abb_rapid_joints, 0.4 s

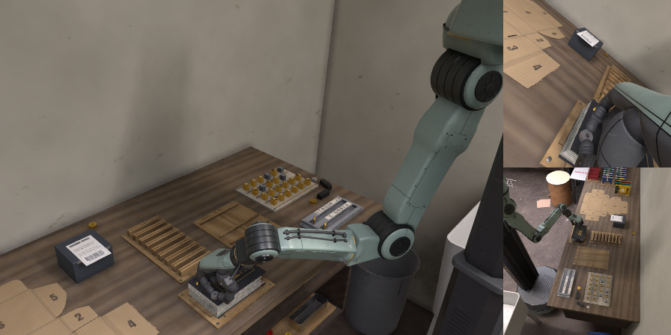R joints -75 11 94 -32 -86 58, 314 488 51, 0 0 -100, 97 23 0, 5, tips 21 38 129, 24 71 130, 8 54 76, -13 52 68. Torso joints 756. Base. Camera -426 928 899, 71 -51 -48, -57 -82 3
MoveAbsJ [-74.9,11.4,94.4,-32.0,-86.4,58.0], vmax, fine, tool0;
g_MoveTo 5.0;
Set_thumb [21.1,38.3,128.5];
Set_index [24.2,70.7,129.7];
Set_middle [8.2,54.0,76.2];
Set_ring [-13.5,52.0,67.8];
Set_torso [756.4];
Set_base [0.0,0.0,0.0];

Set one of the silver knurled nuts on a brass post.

MoveAbsJ [-77.9,20.9,80.7,-37.9,-103.3,87.9], vmax, fine, tool0;
g_MoveTo 0.0;
Set_thumb [22.8,45.9,125.1];
Set_index [25.0,63.4,125.8];
Set_middle [8.2,53.2,76.7];
Set_ring [-13.5,52.1,67.8];
